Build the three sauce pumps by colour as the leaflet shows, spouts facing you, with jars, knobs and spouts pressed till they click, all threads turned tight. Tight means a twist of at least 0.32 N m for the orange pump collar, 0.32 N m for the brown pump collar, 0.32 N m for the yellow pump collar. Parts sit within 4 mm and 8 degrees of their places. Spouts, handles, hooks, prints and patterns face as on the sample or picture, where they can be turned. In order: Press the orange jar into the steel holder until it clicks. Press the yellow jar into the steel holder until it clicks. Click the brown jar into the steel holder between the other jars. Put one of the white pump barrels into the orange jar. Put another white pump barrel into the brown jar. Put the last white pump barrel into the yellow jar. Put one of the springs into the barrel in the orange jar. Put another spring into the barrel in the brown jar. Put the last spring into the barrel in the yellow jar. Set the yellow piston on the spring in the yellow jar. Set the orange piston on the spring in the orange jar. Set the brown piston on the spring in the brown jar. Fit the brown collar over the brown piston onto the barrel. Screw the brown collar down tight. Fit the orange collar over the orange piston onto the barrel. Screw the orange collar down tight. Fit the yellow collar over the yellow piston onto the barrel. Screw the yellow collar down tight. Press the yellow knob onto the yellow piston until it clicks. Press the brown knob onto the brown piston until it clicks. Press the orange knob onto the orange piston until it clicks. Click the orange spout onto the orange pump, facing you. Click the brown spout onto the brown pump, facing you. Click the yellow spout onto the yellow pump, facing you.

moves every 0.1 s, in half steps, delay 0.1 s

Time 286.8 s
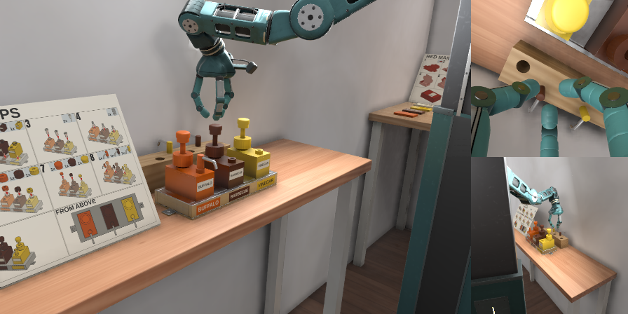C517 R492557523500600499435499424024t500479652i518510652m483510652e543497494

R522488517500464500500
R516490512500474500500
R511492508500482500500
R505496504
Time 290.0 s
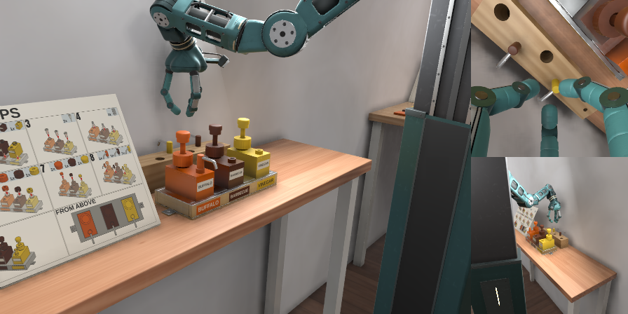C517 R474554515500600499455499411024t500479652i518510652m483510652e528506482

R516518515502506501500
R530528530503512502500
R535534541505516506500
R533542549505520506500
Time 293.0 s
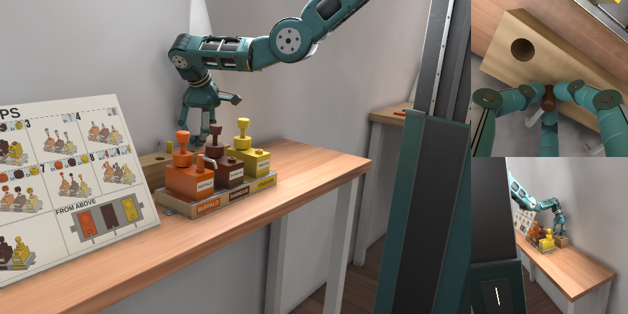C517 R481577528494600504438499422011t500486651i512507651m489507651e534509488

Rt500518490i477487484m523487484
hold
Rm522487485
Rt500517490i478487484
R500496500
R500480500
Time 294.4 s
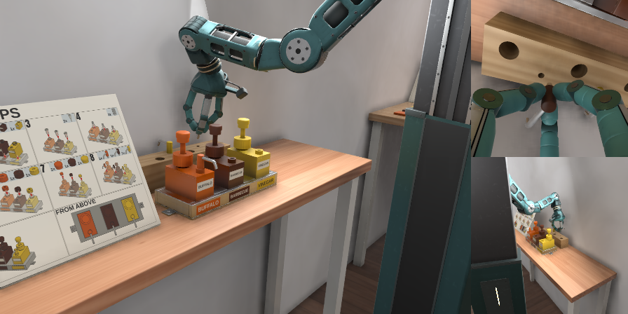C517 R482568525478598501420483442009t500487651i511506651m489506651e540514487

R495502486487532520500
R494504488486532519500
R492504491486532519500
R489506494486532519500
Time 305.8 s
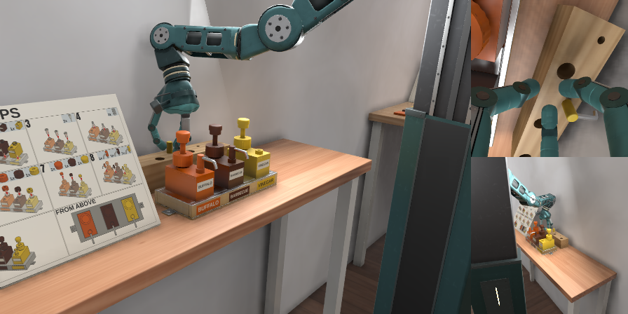C517 R468573498487598514438481576025t500479653i518510652m482510652e526503484

R499502492502460494500
R499500494502460494500
R501498496502460494500
R501496496501462496500
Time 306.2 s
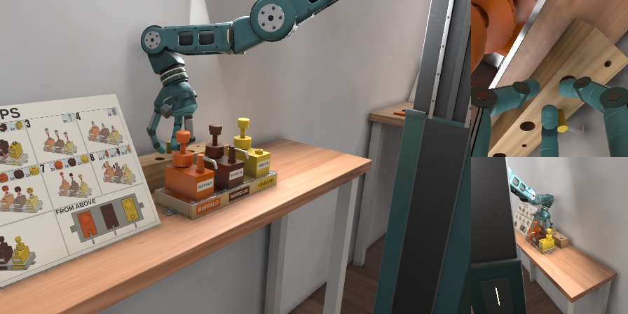C517 R467574496488599512418483555025t500479653i518510652m482510652e522498483

R501496498501462496500
R502496501501462496500
R502496504501460496500
R502496504498460496500
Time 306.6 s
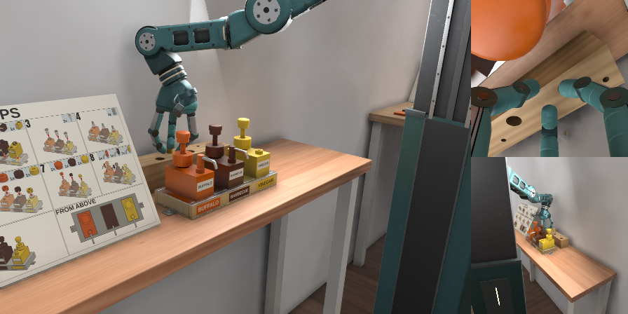C517 R467573496488599509406486530025t500479653i518510652m482510652e519495482

R501494506498460496500
R500494507501460496500
R501494508501462496500
R501492508501462496500
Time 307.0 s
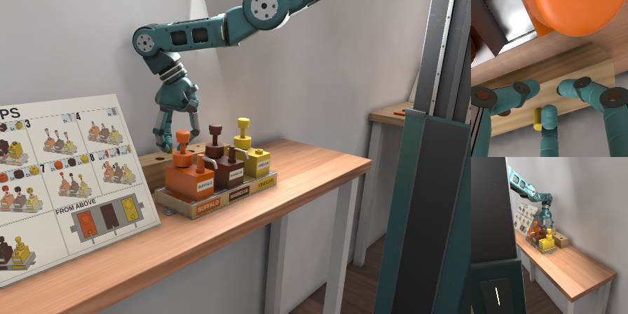C517 R468572497489599505401489503025t500479653i518510652m482510652e518493481

R501492508501462496500
R501492508501460496500
R502492511501460496500
R499492512501460496500
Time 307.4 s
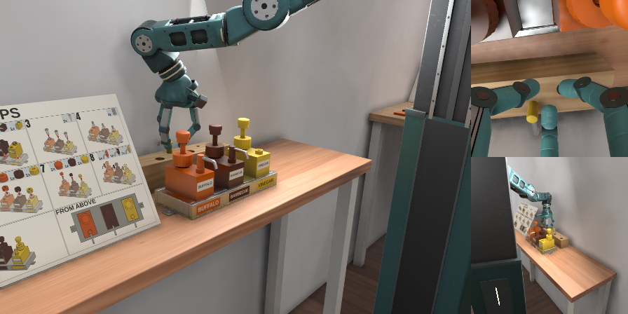C517 R468570499491600502403492475025t500479653i518510652m482510652e518493480

R499492512501460496500
R496492512501462496500
R499494512502462497500
R497492510502460497500
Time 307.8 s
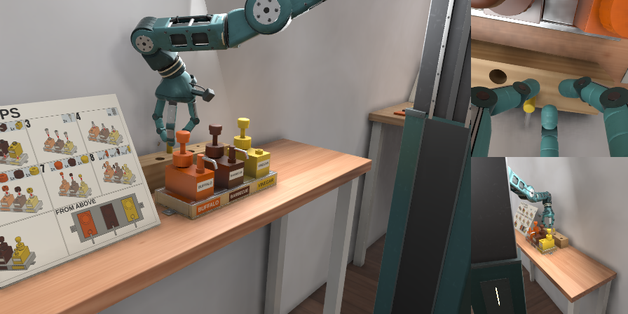C517 R468569501494600500414495449025t500479653i518510652m482510652e519495479

R499494512502460497500
R496492512502460497500
R496496512503460500500
R496494512503460500500
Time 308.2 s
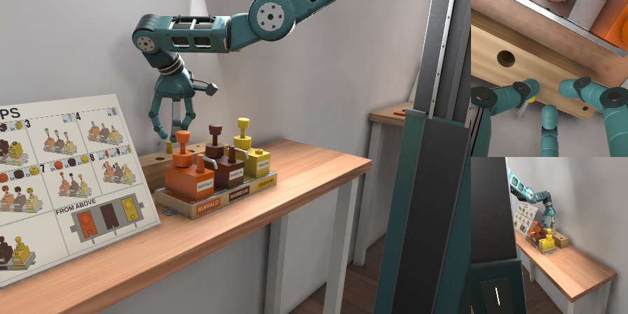C517 R467567504496600500431498427025t500479653i518510652m482510652e521498478

R496494512503462500500
R496494512504462498500
R496498512504460501500
R496498512504460501500
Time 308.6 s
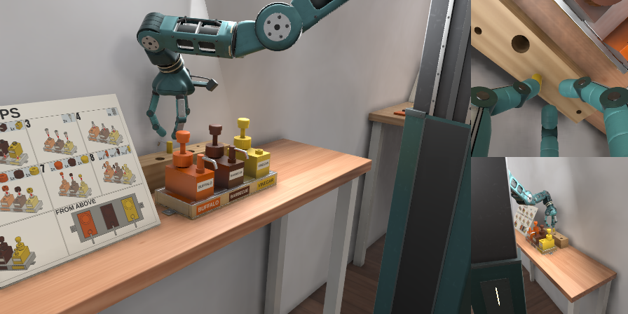C517 R466566506497600501454500411025t500479653i518510652m482510652e525503477

R497498510504460501500
R494498511504462501500
R496502509504462501500
R496506509503462500500
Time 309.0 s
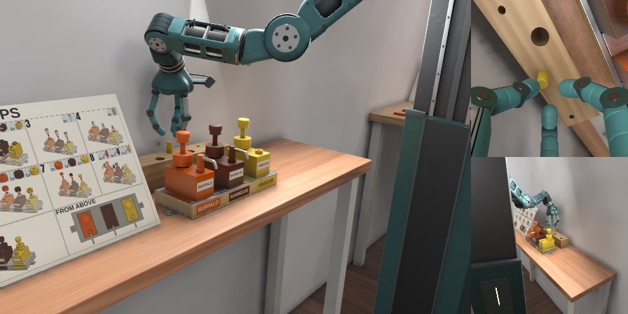C517 R465566509496600503481502402025t500479653i518510652m482510652e529508477

R497508508502464501500
R498504506502476501500
hold
hold
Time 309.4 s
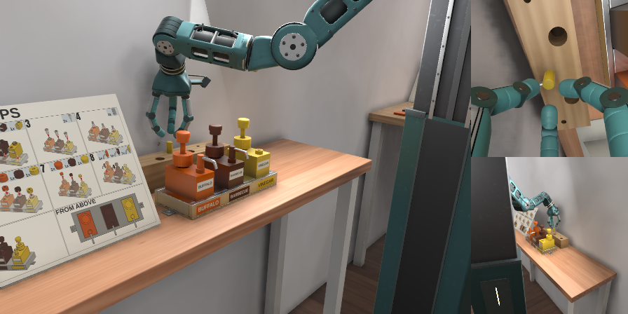C517 R465567510495600504505504400025t500479653i518510652m482510652e533512477

hold
R499504502500494500500
R498506503500486500500
R498506503500486500500
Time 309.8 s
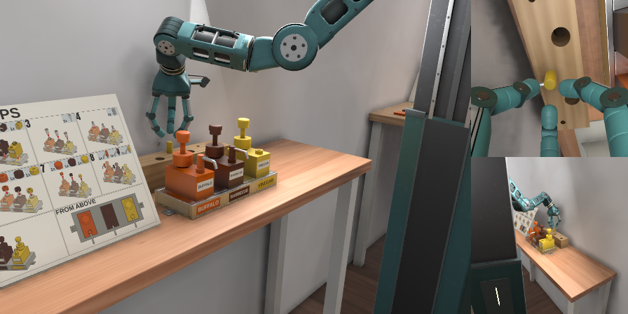C517 R464567511495600504508504400025t500479653i518510652m482510652e533512477

R499504502500490500500
R500502500500494500500
R500500500
hold
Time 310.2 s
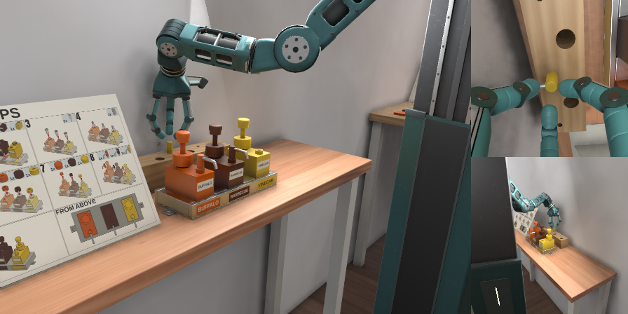C517 R464568511494600503515504401025t500479653i518510652m482510652e534513477

hold
R500510500
R501520498
R501534498
R500542497
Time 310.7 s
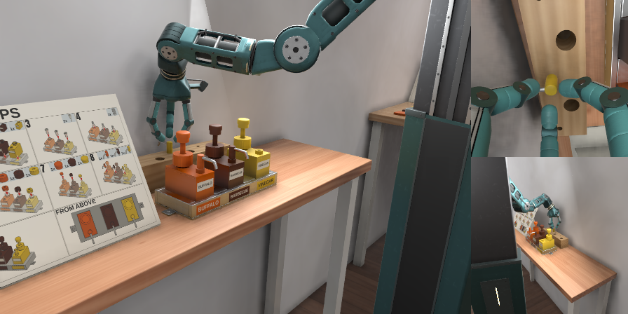C517 R464570511494600503515504401025t500479653i518510652m482510652e535513477

R498536499
R498520499
R500508500
hold
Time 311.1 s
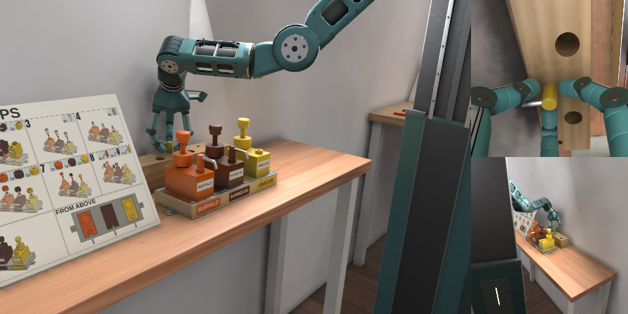C517 R464577511495600503515504401025t500479653i518510652m482510652e534512477

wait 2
Rt500504499i499499500m502499500
Rt500506499i497498500m504498500
hold
Rt500504500i497498500m504498500
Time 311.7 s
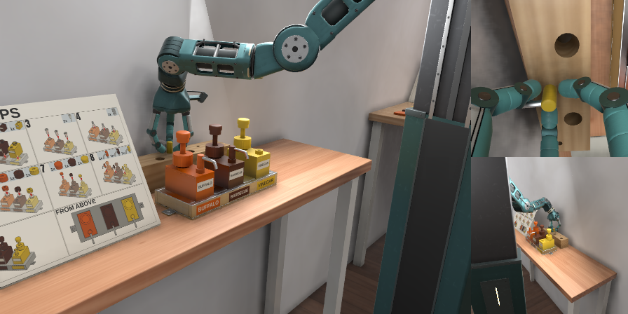C517 R464577511494600503515504401021t500482652i517510652m483510652e534512477

Ri496498500m504498500
Rt500502500i497498499m503498499
Rt500509495i488493493m512493493
Rt500516491i480488487m520488486
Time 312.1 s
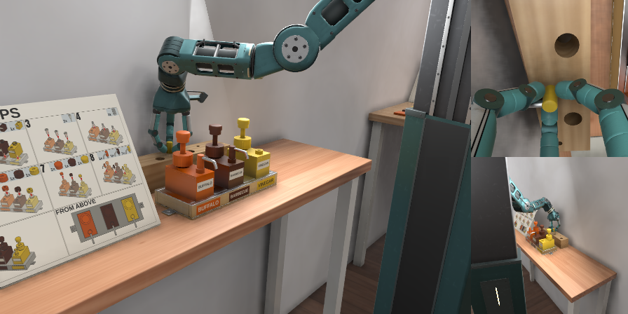C517 R464577511494600503515504401014t500486652i514508652m487508653e534512477

Rt500516491
Ri480489487m520489487
Rt500516491i479488486m521488486
hold
hold
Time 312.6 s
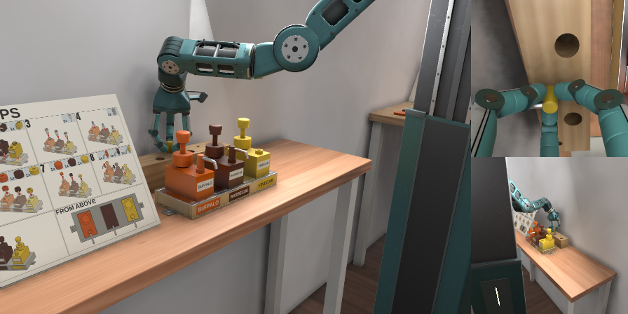C517 R464577511494600503515504401009t500488651i512507651m489506651e534512477

R500480500
R501460498
R508444496500512500500
R517438490498526499500
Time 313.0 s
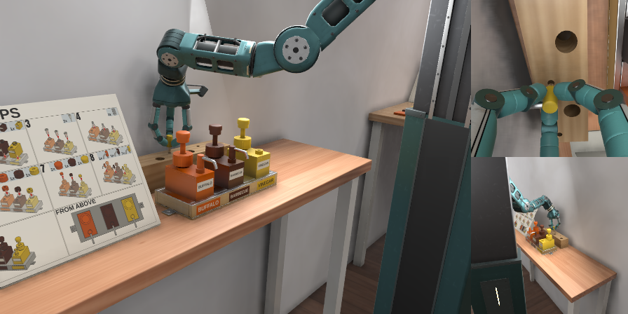C517 R464572510494600503514504401009t500488651i512507651m489506651e535513477

R522436487496536495500
R524438488495538494500
R523442492495538494500
R522446497495536494500
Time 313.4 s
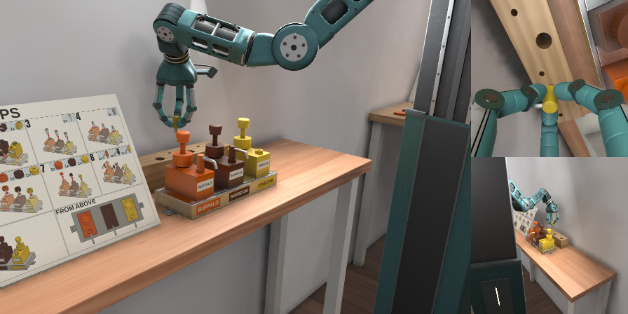C517 R469559508497600502490502401009t500488651i512507651m489506651e533512476

R517456498495528496500
R511468498497520498500
R508486499
hold
